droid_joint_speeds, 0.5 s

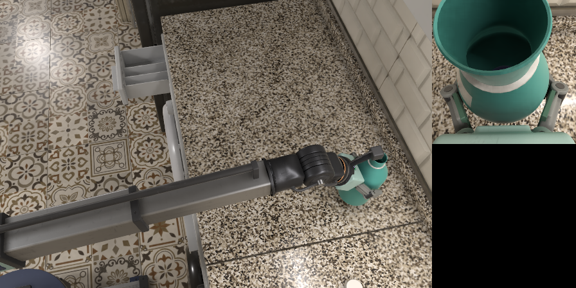R joints -1 95 255 255 1 -44 -1, 1193 25 1018, 78 3 -63, 3 -100 0, 79. Torso joints 578. Base. Camera 736 -315 1902, 10 50 -86, 98 -20 0

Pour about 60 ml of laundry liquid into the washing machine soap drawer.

[-0.16, 0.04, -0.057, -0.057, -0.15, -0.03, 0.18, 0.24, 0.000, 0.000, 0.000, 0.000]
